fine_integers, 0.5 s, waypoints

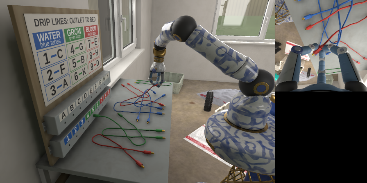R 309 -456 126, 3 -1 -100, 47 -88 3, 7, tips 0 -17 145, 8 7 143, -4 6 141. Base. Camera 608 530 529, -16 -90 -40, -98 18 0
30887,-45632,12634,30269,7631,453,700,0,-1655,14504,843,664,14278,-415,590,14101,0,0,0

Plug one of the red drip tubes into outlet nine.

34616,-45028,13846,27439,14273,634,0,0,138,13524,-814,-516,13062,925,-530,12971,2,5,1
